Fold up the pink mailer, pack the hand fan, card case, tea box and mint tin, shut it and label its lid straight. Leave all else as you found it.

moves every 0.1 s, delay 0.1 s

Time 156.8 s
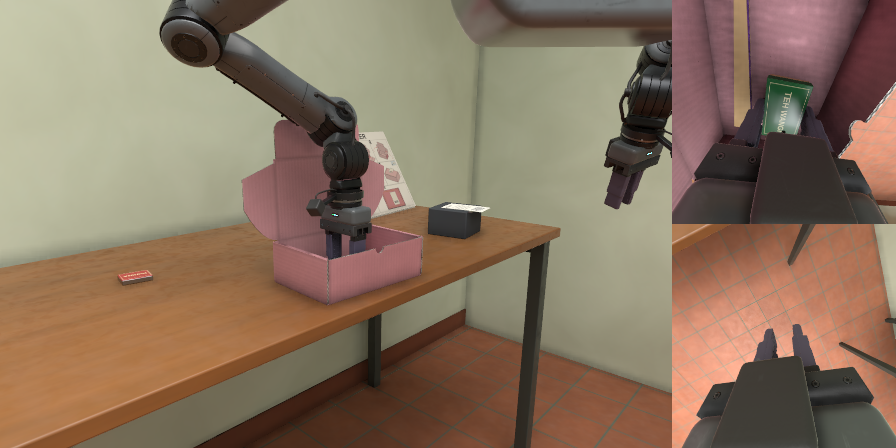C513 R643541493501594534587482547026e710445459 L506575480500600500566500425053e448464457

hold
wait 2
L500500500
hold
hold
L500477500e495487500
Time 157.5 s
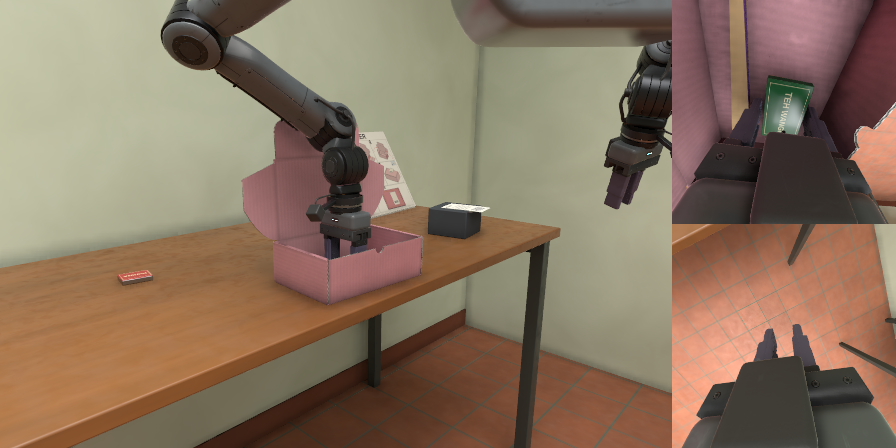C513 R643541493501594534587482547026e710445459 L506575480500600500566500425061e448465457

L500455499e490477498
L497448497e488475494
L495451491500500500514
L489463478500501500500
L482478464
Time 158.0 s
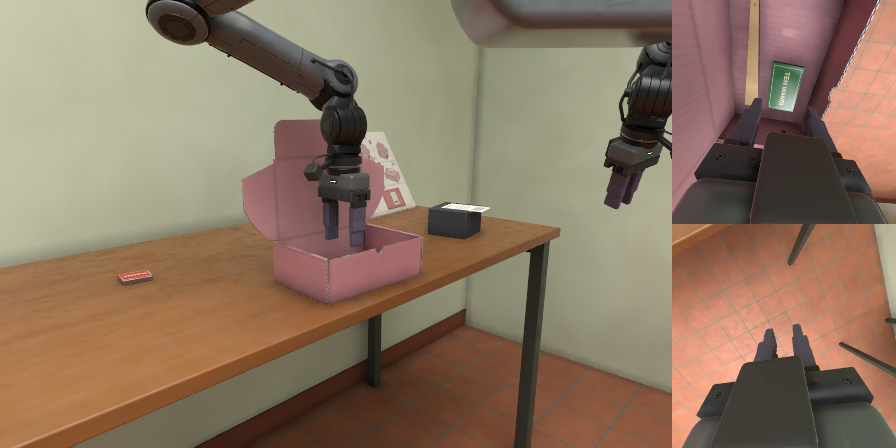C513 R643541493501594534587482547026e711446459 L505552477501600501566500425061e441453451

L478491455499502501500
L476499453499503500500
L476502454500502500500
L475503455500502500500
L468505464500502500500
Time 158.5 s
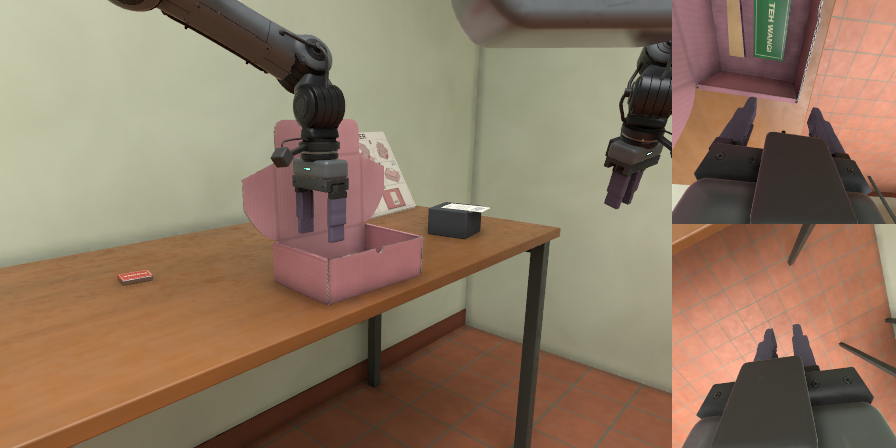C513 R642541493501594534587482547026e711446459 L493549453500600500563500422075e432444423

L460506477500502500500
L455506497500502500500
L454507515500502500500
L454507524500502500500
L455507526500502500500
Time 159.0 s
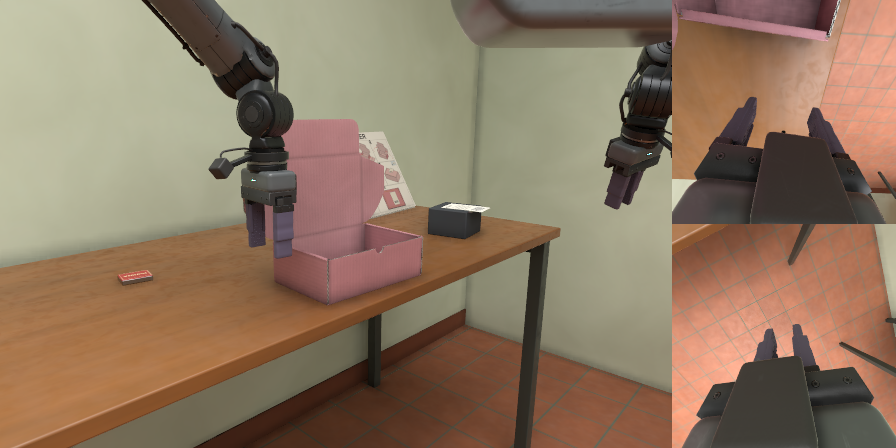C513 R643541493501594534587482547026e711446459 L469553448500600500560500420075e431434407

L455507526500502500500e499504501
L455507526500502500500
L456507526500502500500
L456507526500502500500
L455507526
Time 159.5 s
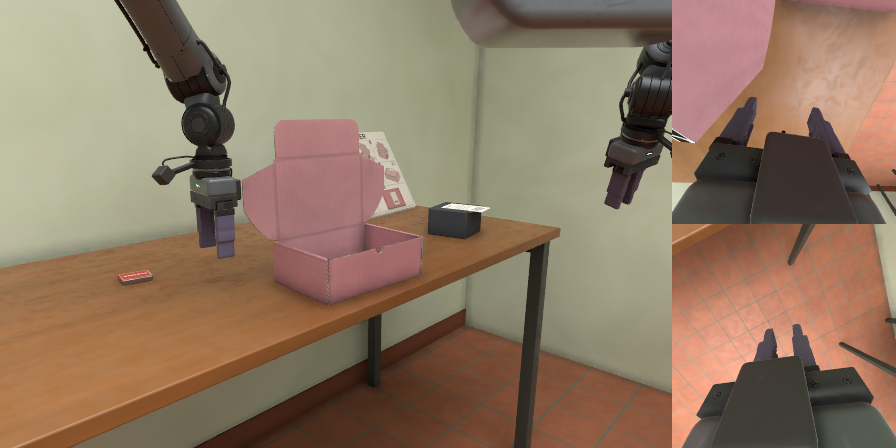C513 R643541493501594534587482547026e711446459 L444557462501600500557499418075e431437411

L455507526501502501500
L455507526
L456507526500502500500
L456506526500502500500
L455507525500502501500
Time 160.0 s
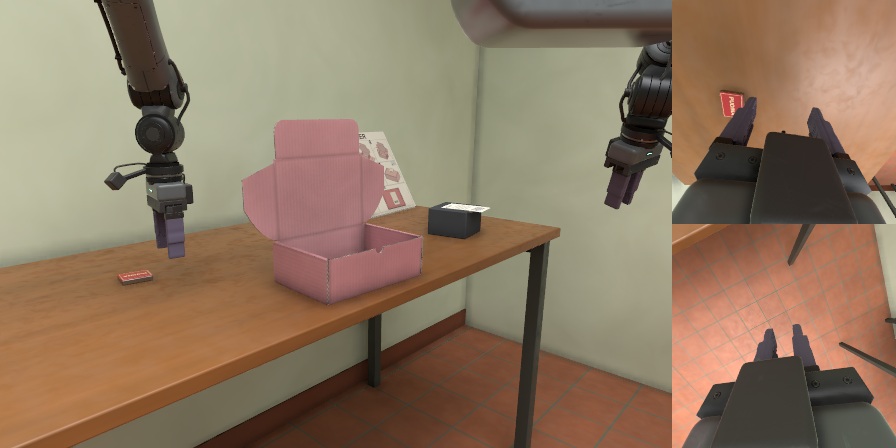C513 R643541493501594534587482547026e711446459 L419561477501600500553499415075e432443424

L455507525500502501500
L458506524500502501500e511516538
L474504515
L491501506
hold
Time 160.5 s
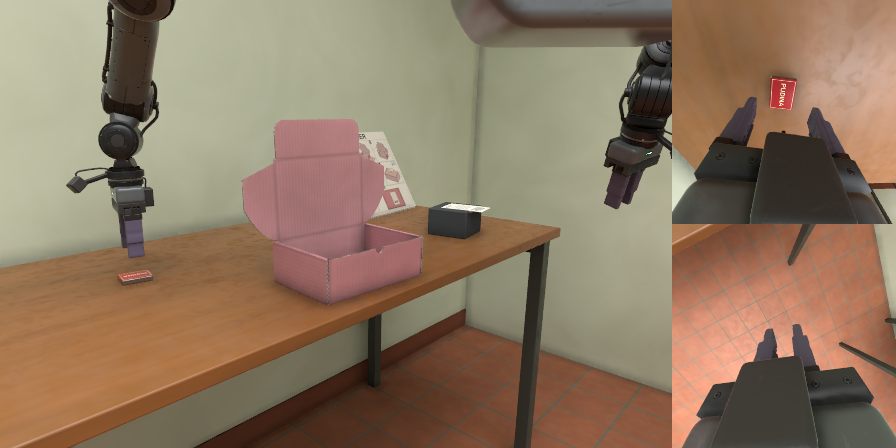C513 R642541494501594534587482547026e710445459 L400564488501600500551500414075e435450438

hold
hold
hold
L501516500500499500500
L502531500500498500500
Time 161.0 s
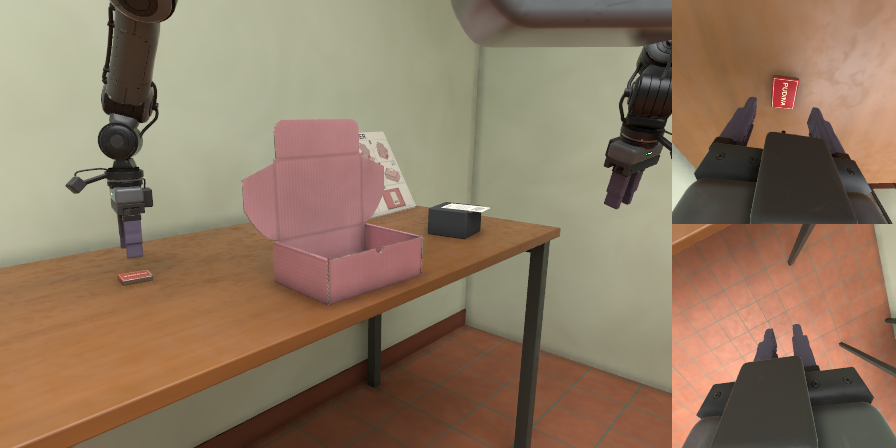C513 R642541493501594534587482547026e710445459 L400565487500600500551500414075e436451439

L503531500
L501522501
L499514500
L499508500
L500504500
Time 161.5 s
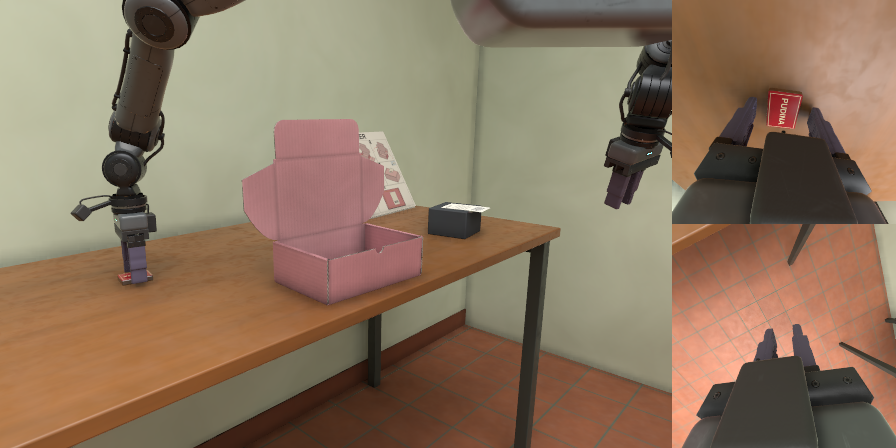C513 R642541493501594534587482547026e710445459 L400578487500600500552500415075e440459445

hold
hold
L500500500500500500460
L500500500500500500460
L500500500500500500460
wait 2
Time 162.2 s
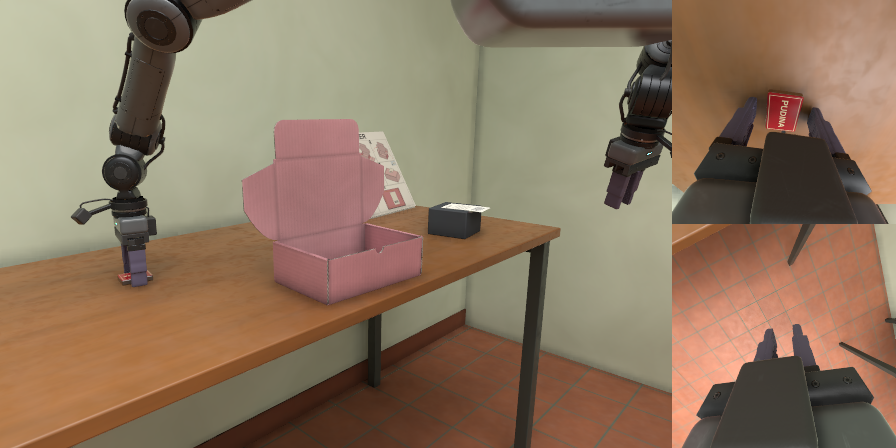C513 R643541493501594534587482547026e710445459 L400578487500600500552500415068e440460445

L500500500500500500460
L500500500500500500460
L500500500500500500490
L500500500500500500490
L500500500500500500490
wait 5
L500476500
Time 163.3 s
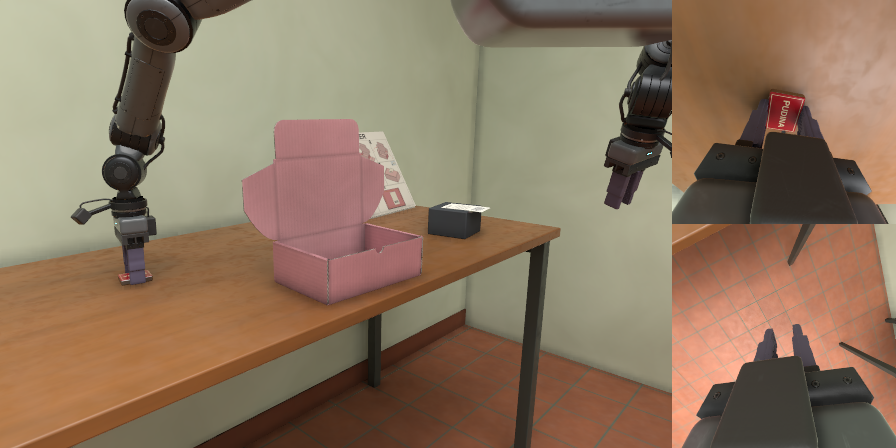C513 R643541493501594534587482547026e711445459 L400578487500600500552500415044e440460445

L501453499
L504446494500499500500
L513452488500498499500
L526467478500498499500
L535482468
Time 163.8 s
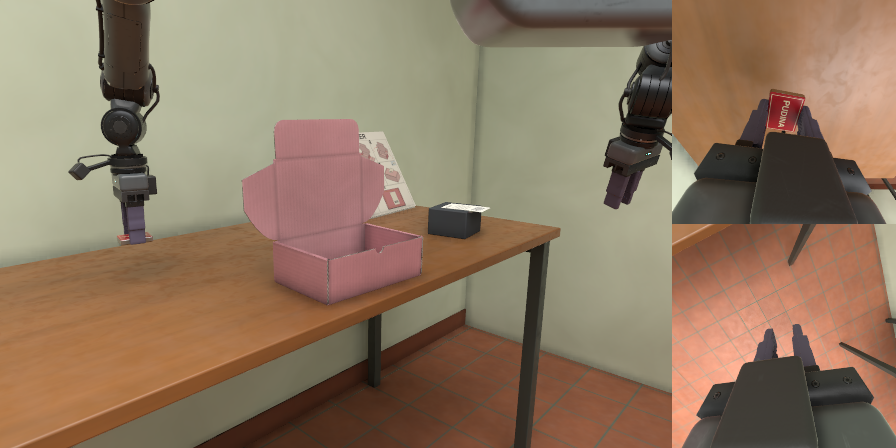C513 R642541493501594534587482547026e711445459 L406555482500600500554500416044e432443426

L540492463500498500500
L541496463
L542497464500498499500
L541498463499498499500e501490467
L541498463500498499500
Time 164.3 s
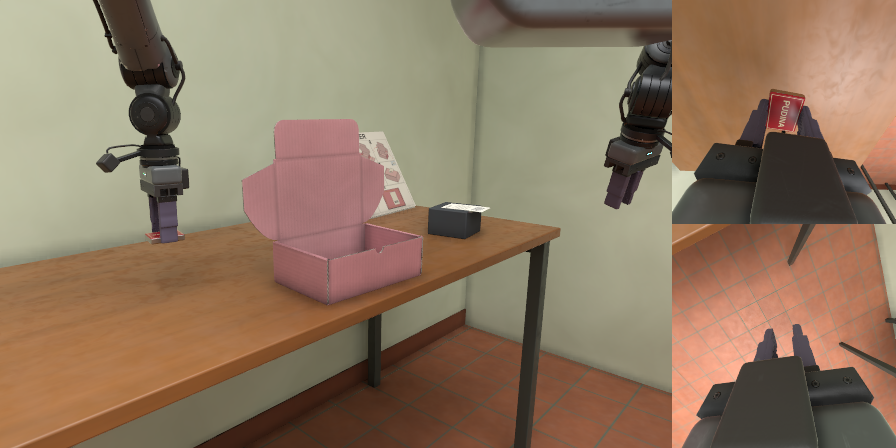C513 R643541493501594534587482547026e711445459 L429552462499600500557500418044e431434405

L541498464500498499500
L540498463
L541498465500498500500
L544498470500497500500
L547498478e502500493
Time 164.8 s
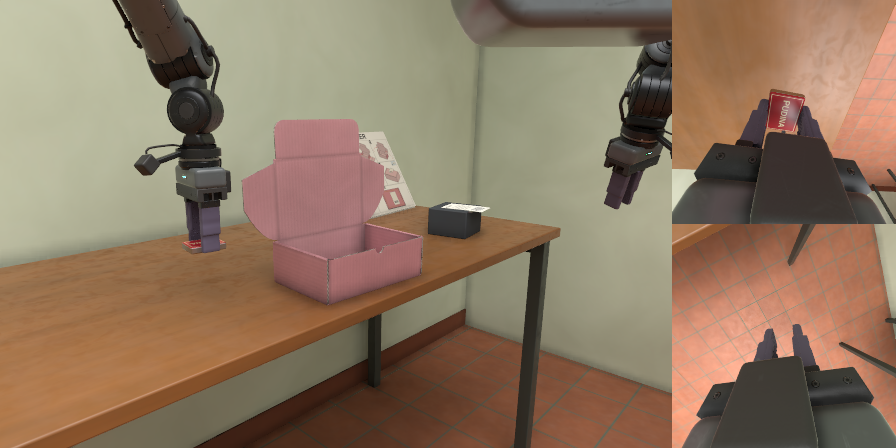C513 R643542493501594534587482547026e710445459 L453551443499600500561501421044e434429393

L547497499500498499500e497509511
L546497518
L544497532500498500500
L542498536
L541498536499498500500
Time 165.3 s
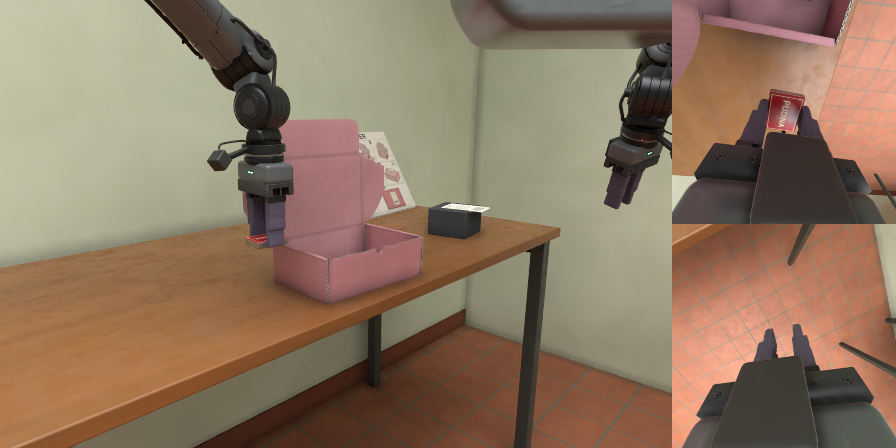C513 R643541493501594534587482547026e711446459 L478549453500600500563500423044e431438412

L540498537
L540498538500498500500e512519565
L541498537
L540498537500499500500
L541498536
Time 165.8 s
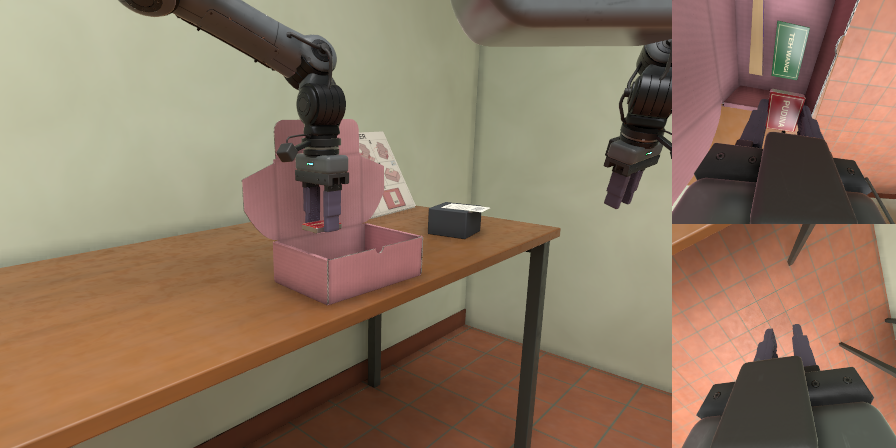C513 R643542493501594534587482547026e710445459 L500548474500600500566500425044e438449447

L541498536
L540501535
L535514532e533511540
L529528526
L517541515
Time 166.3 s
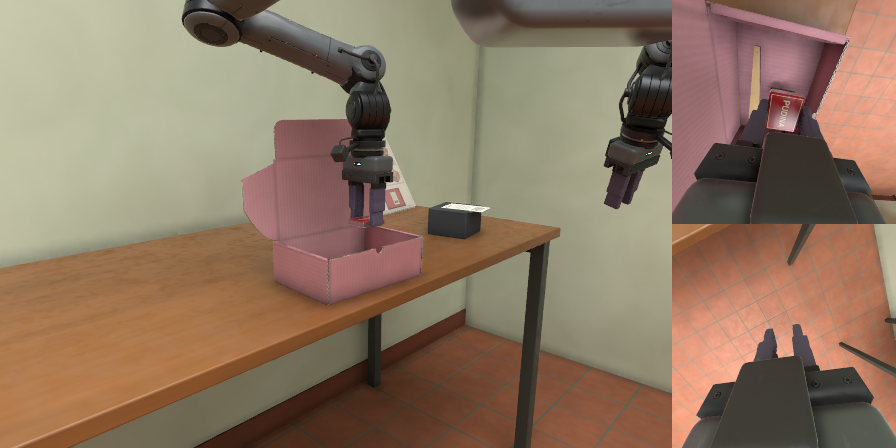C513 R643541493501594534587482547026e710446459 L520554492500600499566500425044e456457471

L507549505
L500546500
L498537499
L498526500e504510499
L499516500501500500510e503505500
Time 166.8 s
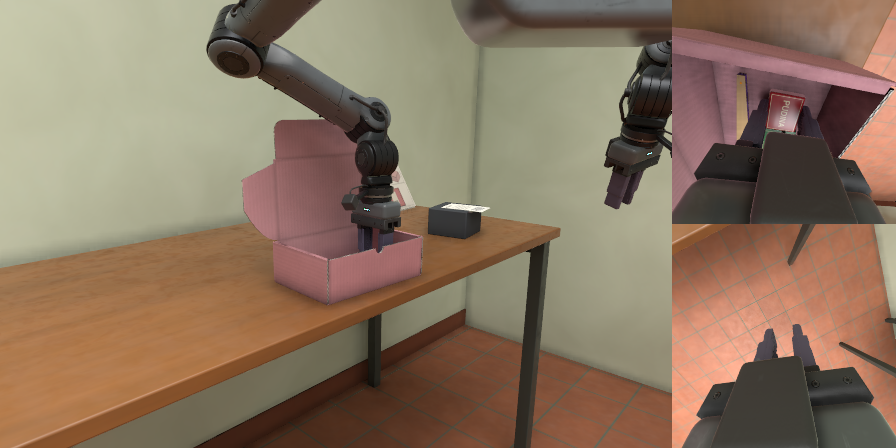C513 R643541493501594534587482547026e710446459 L522576493500600499566500425044e462468473

L500507500501500500507
hold
hold
hold
L499500500
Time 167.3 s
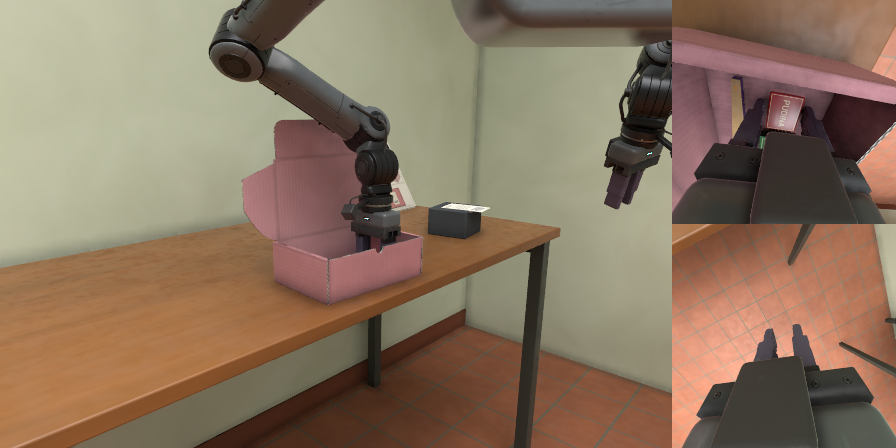C513 R643541493501594534587482547026e710445459 L522578494500600500566500425051e462469472

hold
hold
hold
R491494519497492500514 L500481500
R481489538494483500500 L500461500
R476486547493480500500e480486530 L499454503500500500500
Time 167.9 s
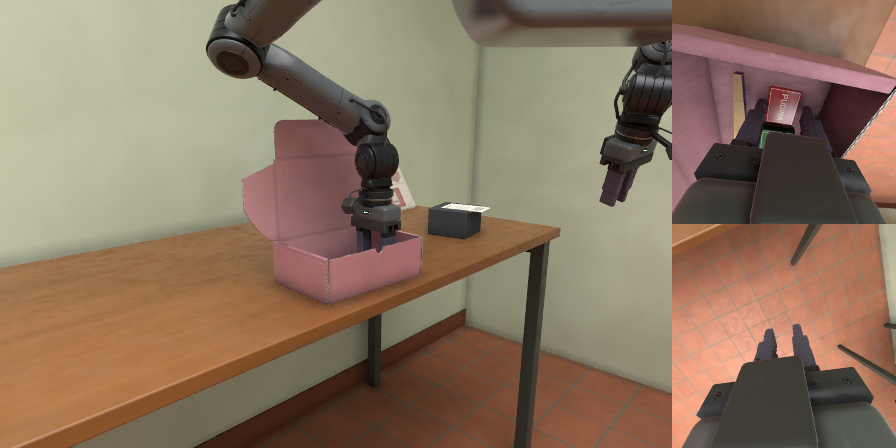C513 R639539501497595530580485558026e707444464 L522569493500600501566500425051e460465472

R478486546493481500500 L500455501
R479486544493481499500 L501456499e494476503
R478486544493481499500 L500459500e496473505
R478486545493481498500 L499474501e499482504
R478486544493481498500
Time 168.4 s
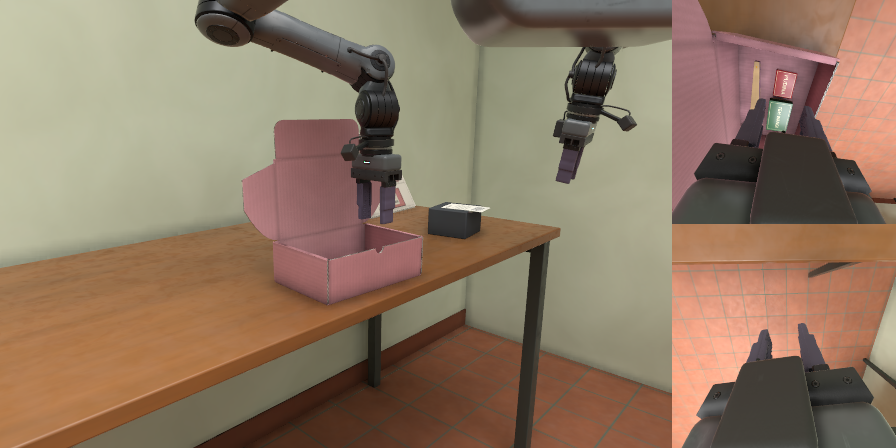C513 R626532526491599514553493585040e691437481 L521548494500600501566501425051e456453473

R478486544494481497500
R479487544494481496500
R479487544495481496500
R479488543495481496500e435487523
R481489538496483496500e432485517
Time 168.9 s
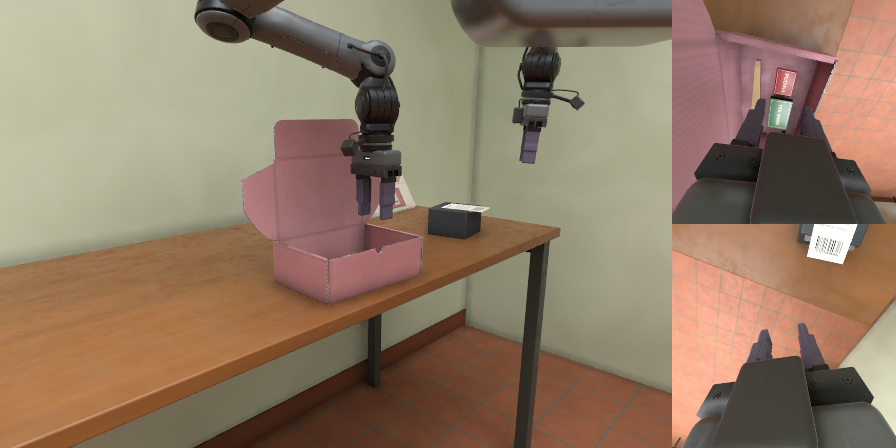C513 R614525550495600498518502598040e660431496 L522548493500600500566500425051e457453473

R484490534497486496500e432491511 L500499500
R488491529497488496500e434500506
R492494517499493498500
R497498506
hold
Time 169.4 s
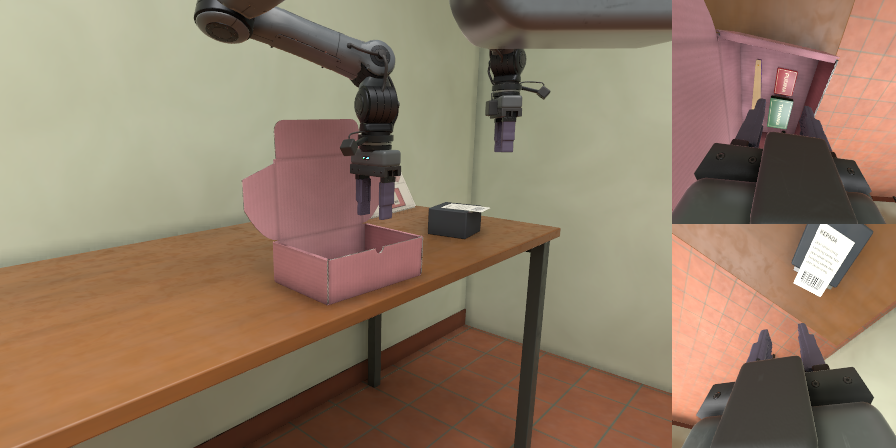C513 R607521562500600494500506600040e634430499 L521548493500600500566500425051e456453473

hold
R500500500
R500496499e502495500 L500496500e500495500
R501491500e502491500 L500491500e500490500
R501491501e501491500 L500491501e500490500
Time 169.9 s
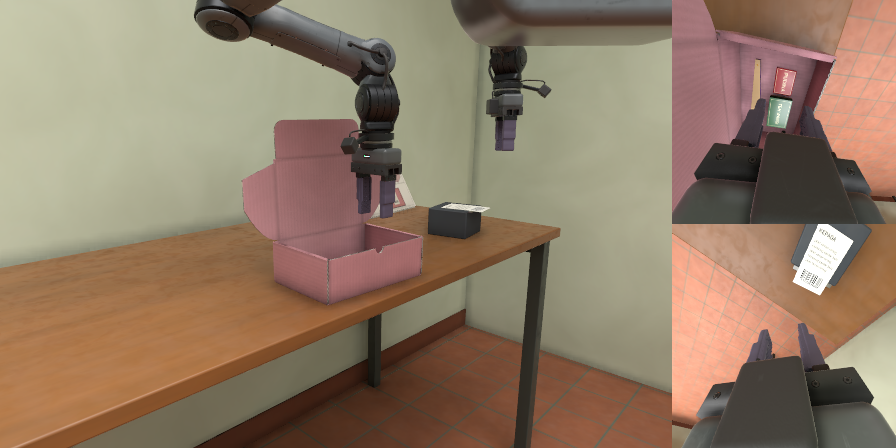C513 R608518562500600494501506600040e635428499 L522546493500600500566500425051e456451473

R500496500
hold
L500500499
hold
hold
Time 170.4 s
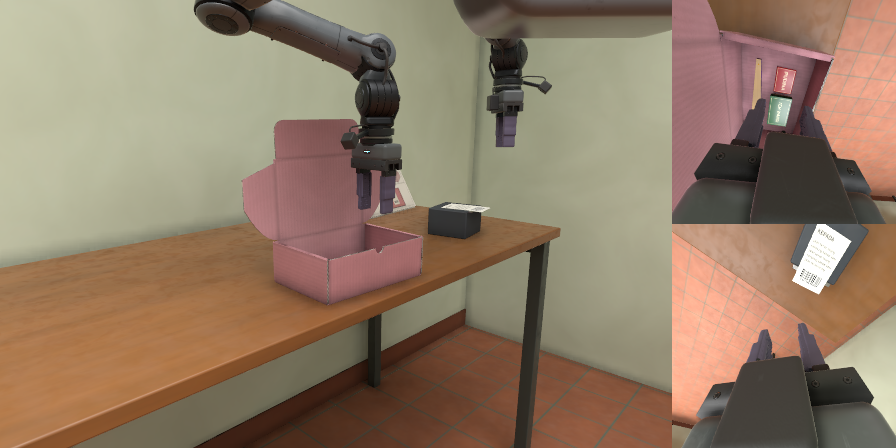C513 R608518562500600494501506600040e635427499 L521545493500600500566500425051e456450473

hold
B499498506
B497496517
B495493530
B493490541
B491487550
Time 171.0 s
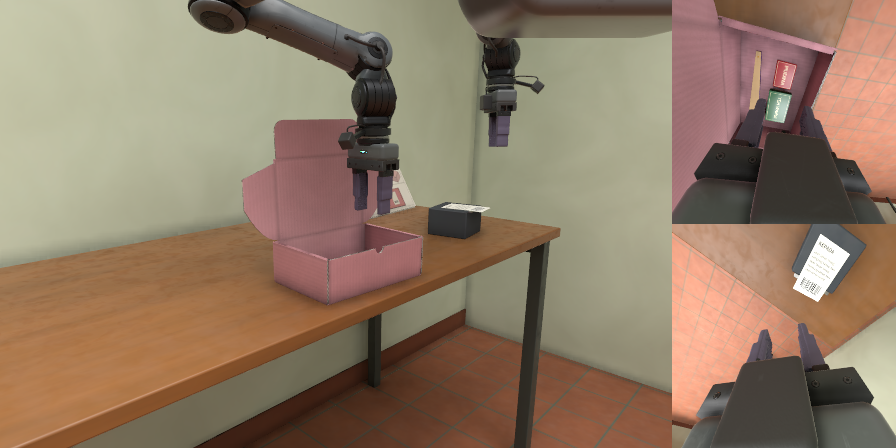C513 R599517562500600494494506600040e629427501 L518544488500600500571500429051e454450461

B490484559
B489482566
B489481571
B488481574
B488480575
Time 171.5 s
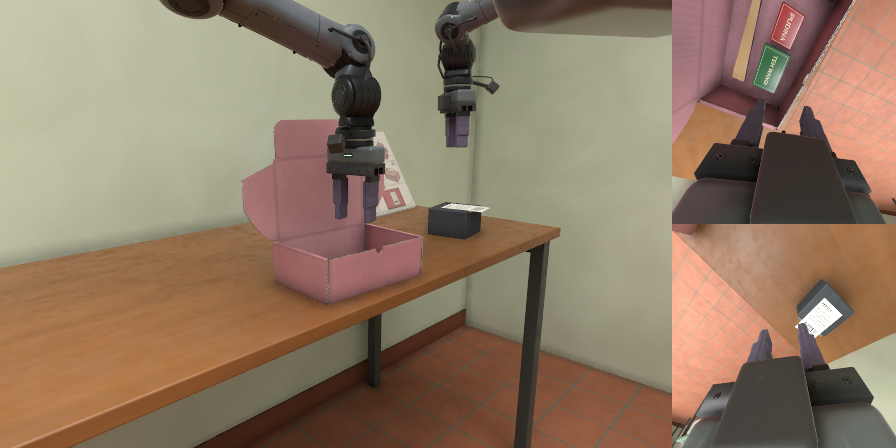C513 R570517557502600494470506595040e613427506 L509545466500600500586500449051e454450422

B488480575
B488481572
B489483567
B490485560
B492486553
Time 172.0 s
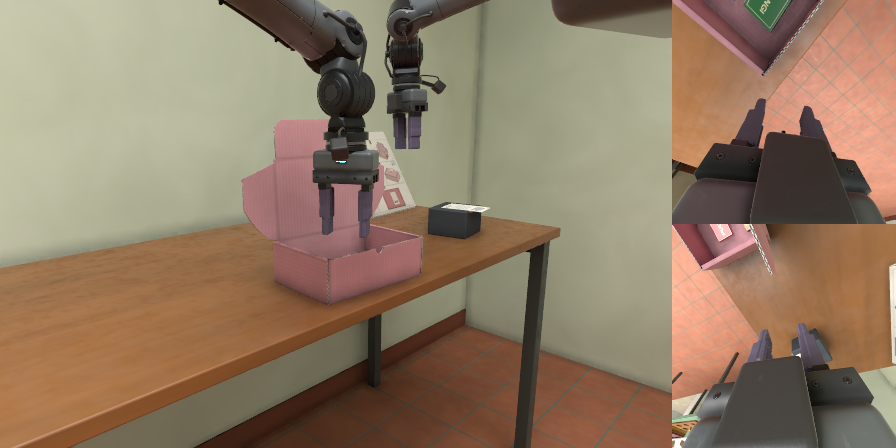C513 R539518543503600495445506583040e595427506 L506545439500600500597500474051e464450383

B493489543
B495492532
B496495520
B498498509
hold
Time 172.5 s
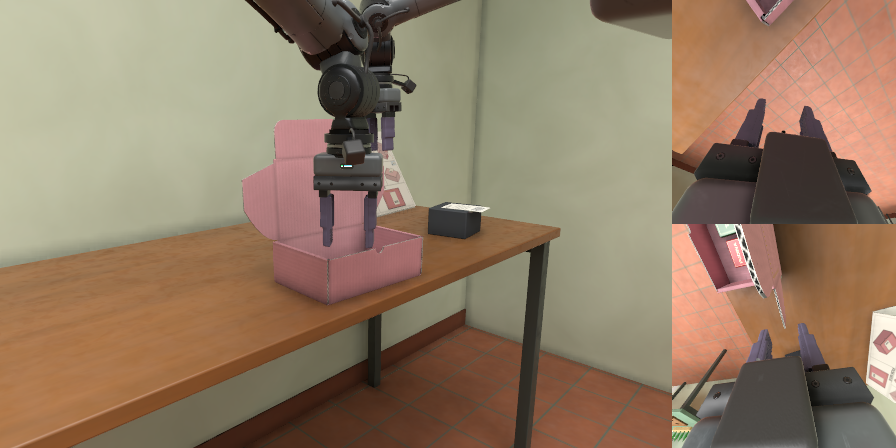C513 R526518534504600496435506575040e588427504 L507545426500600500599500487051e471450368

hold
L490484513500506500489e497479509
L480468525500512499500e497461518
L474461530500514499500e499463517
L475463529499514499500e501465516
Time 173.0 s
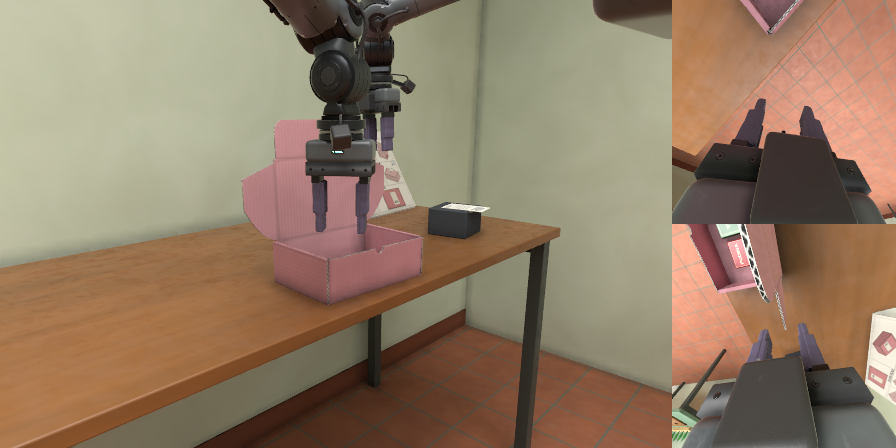C513 R526517534504600496435506576040e588426505 L501535433501600500597500475051e470438373

L477464528499513499500e503462518
L477463529500513499500e506463518
L475466531500514499500e508466520
L473472533499514499500e510473525
L470482537499513500500e512483531
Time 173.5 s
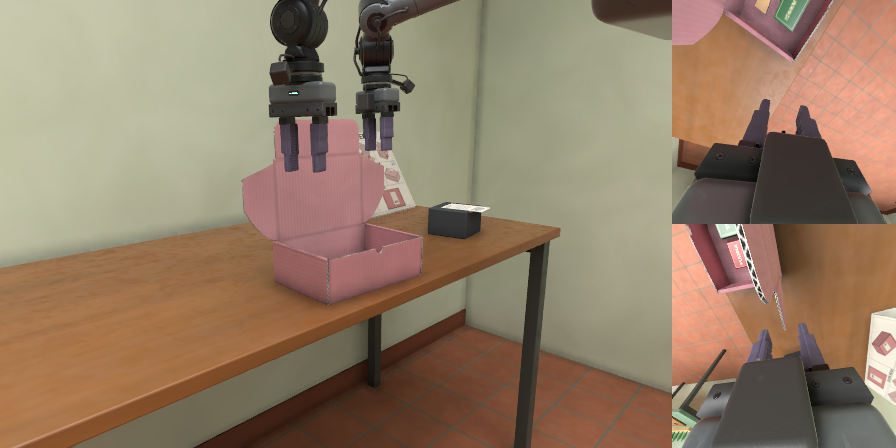C513 R526517534504600496435506575040e588427505 L487516449503600499587497451040e474419385

L468494539500513500500e514494537
L468503539500514499500e516501540
L467508539499514500500e519510544
L468511538499513500500
L471513535500512500500
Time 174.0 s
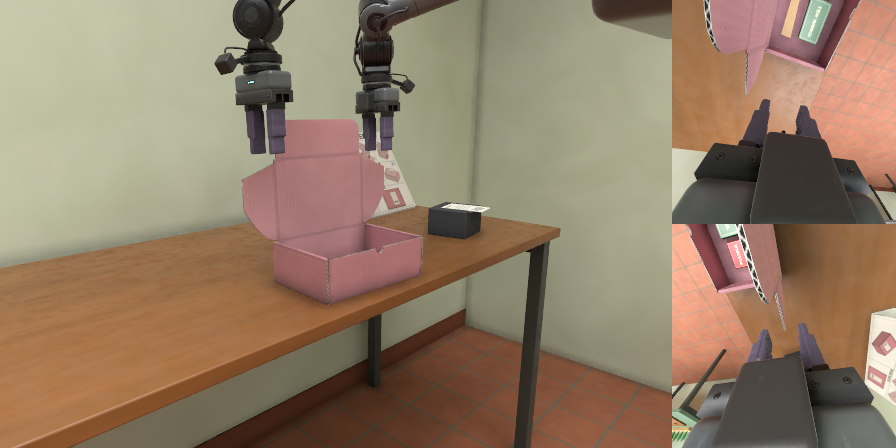C513 R526517534504600496435506575040e588427505 L469515471504600496571495430040e483421408

L481508523500508500500
L493503509
hold
hold
hold
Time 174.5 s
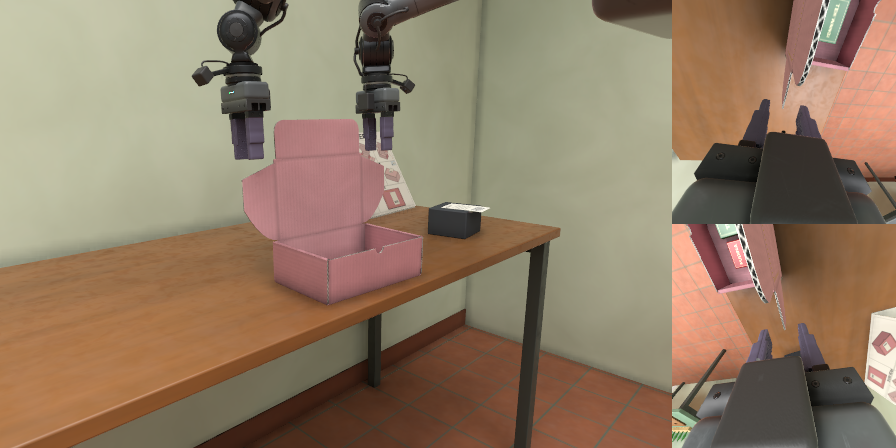C513 R526518534504600496435506575040e588427505 L462518479504600495564494423040e489425417

hold
R500513498500500500490 L501514499501500501490
R500527495501500501476 L502527498501499501476
R501533494 L503531496
R501528498500500501460 L502528499500500500466
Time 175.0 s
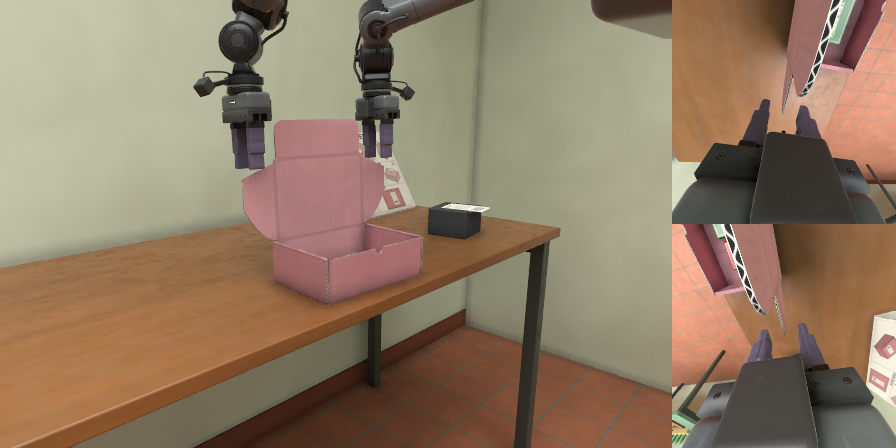C513 R526525533503600496435505575036e588432505 L462525478503600496565495424027e488430416

R500516500 L500517500
R500505501
hold
R502501498501502499500 L502505497500498500500
R504501495501511499500 L505505494500488501500
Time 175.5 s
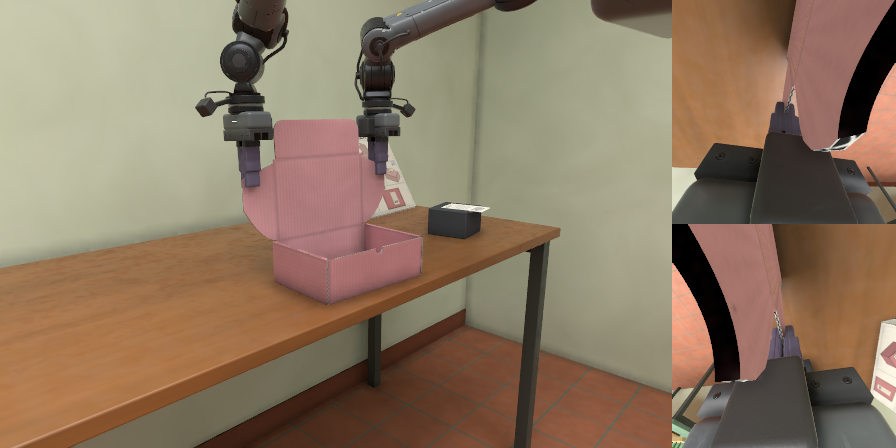C513 R526531533502600496435504576006e588435505 L462530478503600497565496424002e488432417

R507501491500521499500 L509504491499479501500
R507501488500526499500 L511504491499474500500
R507501487500527499500 L512504491499473500500
R505501486500527499500 L513504492499473500500
R503501486500527499500 L513504494499473500500e494505493
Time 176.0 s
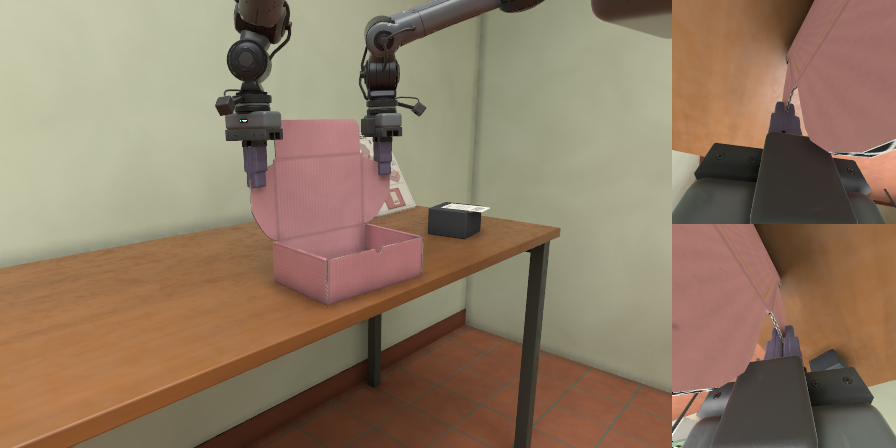C513 R529531528503600497471503596006e594435510 L467530475502600497590497457002e483433410

R502501486500527499500 L514504495499473500500e496504494
R500501486500527499500e502499501 L514504496499473500500e496504496
R499501486500527499500e500497500 L514504498499473500500e498504498
R498501486500526499500e498500499 L514504499498473500500e501502501
R497501486500526499500e496499497 L514504500498473500500e501498504
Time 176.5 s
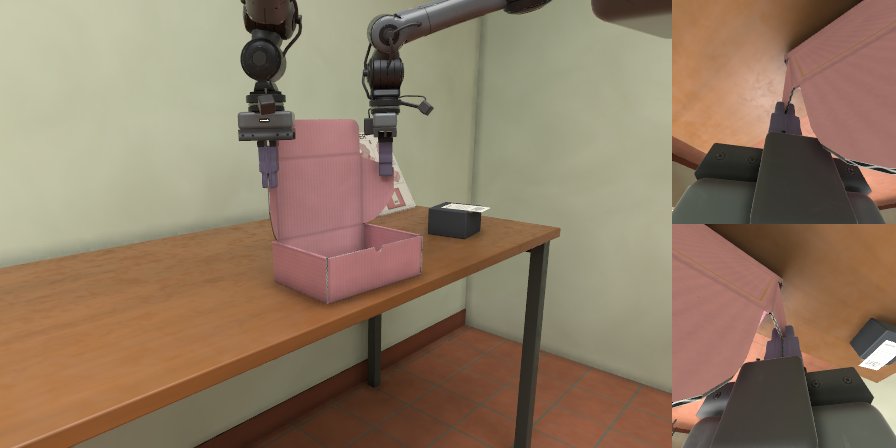C513 R529530522502600497522502598006e596435511 L473530474502600498600498506002e482434407

R495501486500527499500e495500496 L514504501498473500500e502497506
R494501487500527499500e494501495 L514504502498474500500e503501506
R493501488500526499500e493501494 L514504503498474500500
R492501489500526499500e492501493 L513504505498474499500
R492502490501525500500 L512505504499476500500e503513504
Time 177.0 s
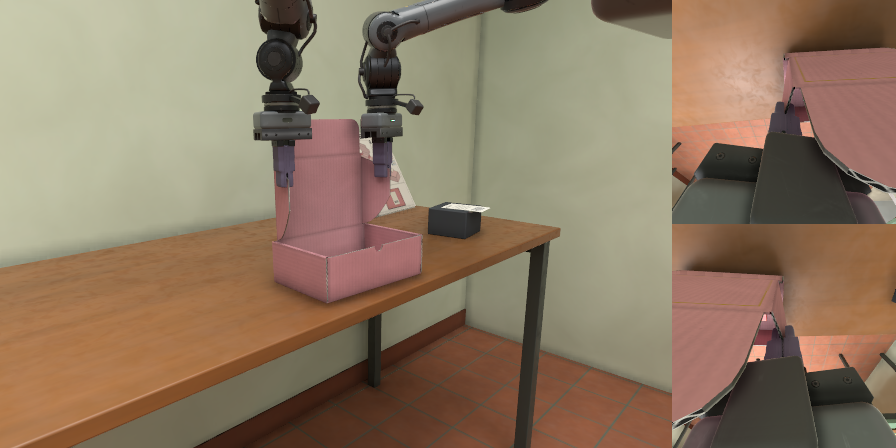C513 R526530515503600497566500575006e592435509 L480530476502600498584500554002e483434409

R500506488506515505500 L513509496505485504500
R509510486512505510500 L514513488511495509500
R512512484514501513500e530510521 L514516485514499511500
R511513485515500513500e523511514 L513517486514500511500
R510514487515500513500 L511517487514500511500
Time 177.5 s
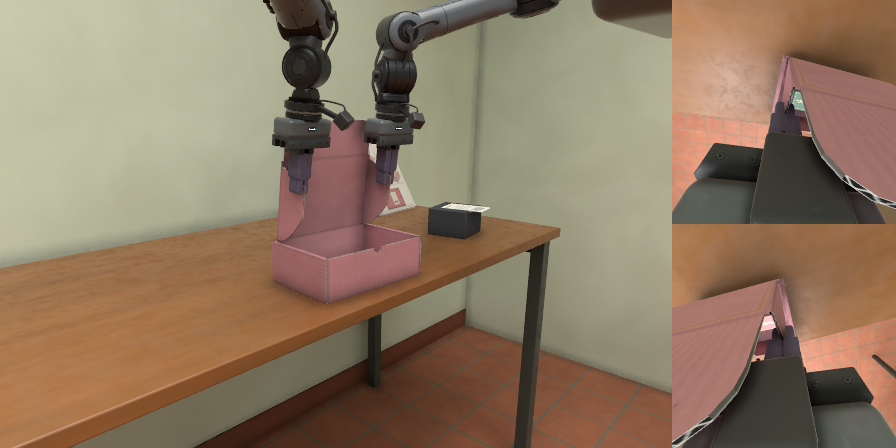C513 R529535509487598516579501561005e604439517 L486534472485598516572499569002e475440394

R509515488514500513500e514516506 L510518488514500511500
R508516488514500513500e514528504 L510519489513500511500
R508516489515500513500e514536501 L510520489513500511500
R507517490515499513500e514539498 L509521490514500511500e498516485
R505517492515499513500e514536495 L508521491514501510500e501518485
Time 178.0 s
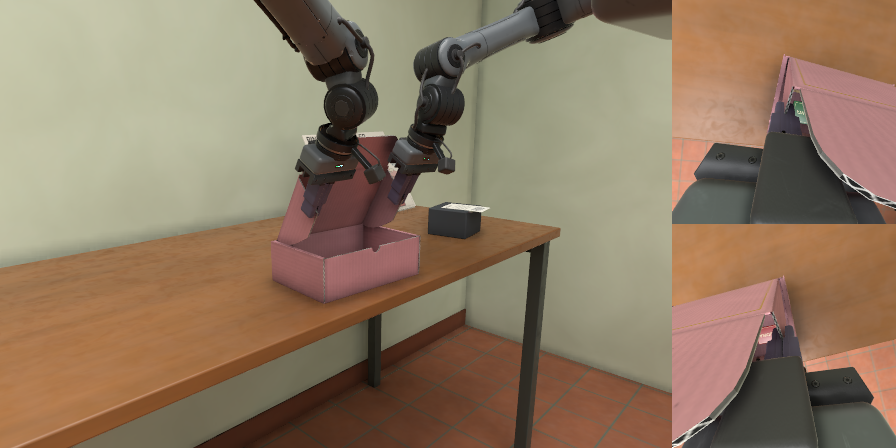C513 R534543503464584541579503562005e612454518 L491543467463582543573497568002e473448384

R504517494514500511500e511528496 L507519493512500509500e501517492
R503516495512500510500e503516495 L507518494511500509500
R503512497510500508500e497505497 L504514496508500507500
R502505499505500504500 L502507497e504500512
L500503498500501500500e500502498
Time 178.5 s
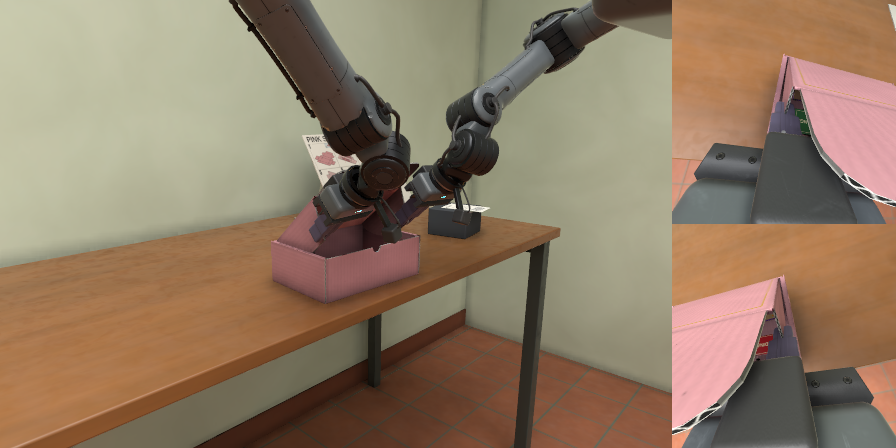C513 R536551500451565558578504563002e613463516 L493551464449564558573496568002e475450389

Le499502496
hold
hold
R500500500500500501520
R500500500
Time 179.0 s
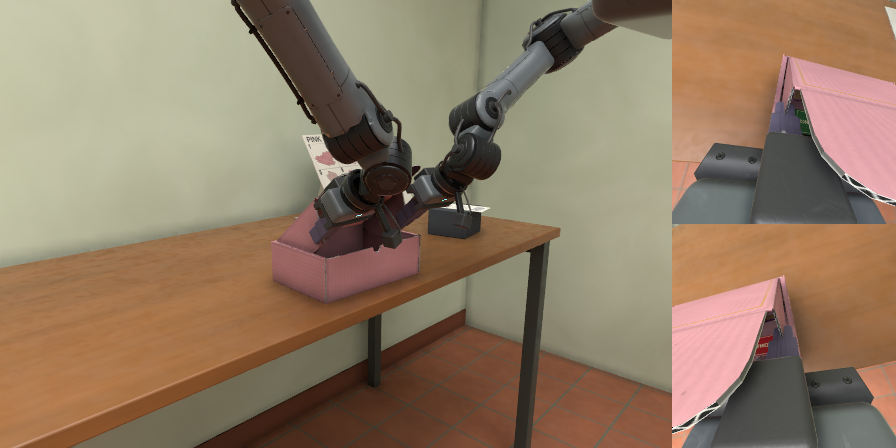C513 R536551500450565558578504563002e613462517 L493551464449563559574497567002e475451389

hold
hold
hold
hold
hold
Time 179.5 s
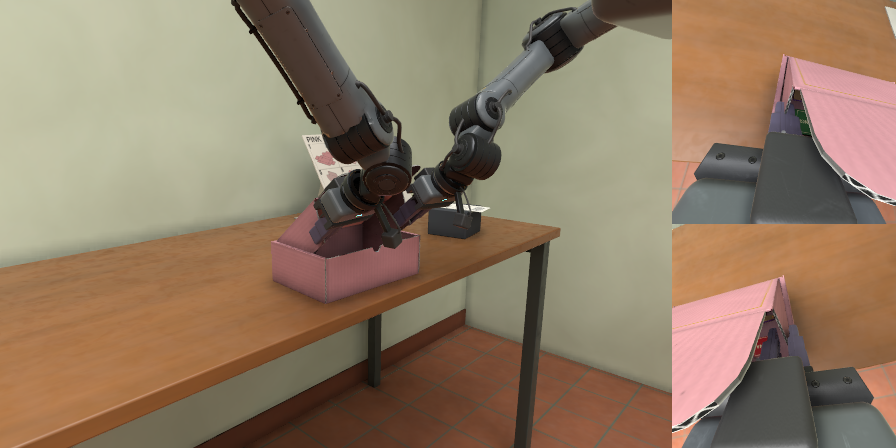C513 R536551500450564558578504563022e613462517 L493551464449563558574497567002e475451389

hold
R505494494
R514482482e530522502
R524477486e544522506
R532482509e538493513
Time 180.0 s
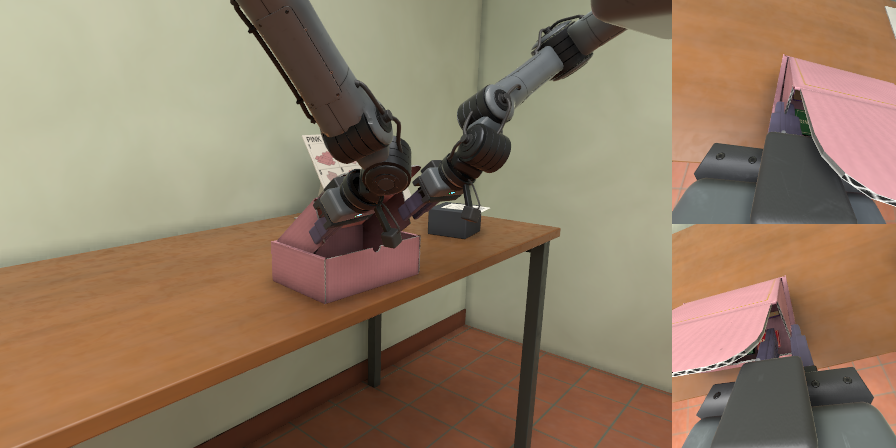C513 R542545496450565558578504563022e624468518 L493551464450563559574497567002e475451389

R530487526500496498478e524460521
R522489531499488494500e516438522
R517490530498481491500e523436518
R505489532498476489500e534454511
R489488535499471487500e535475506
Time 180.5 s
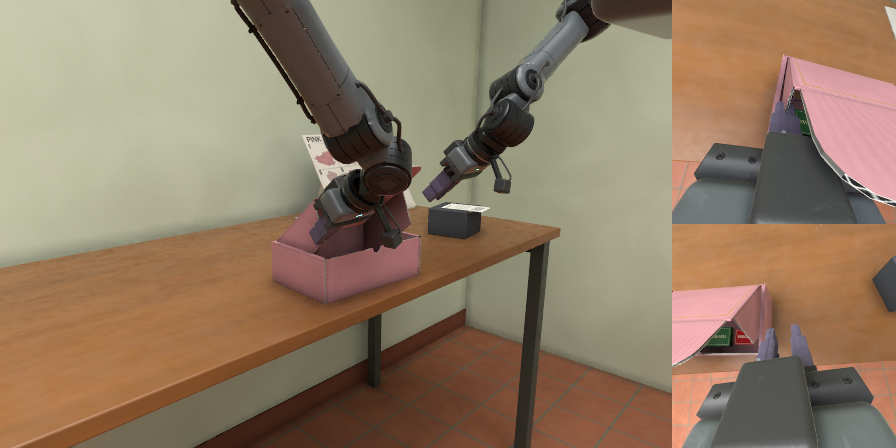C513 R552538511445572543559497581008e638442528 L493551464450563559574496567002e475450389

R476488537501468485500e516482503
R471489536502468485500e492479501
R465491530504468486500e469478499
R460497523507468486500e457486494
R457503511509468487500e452500491
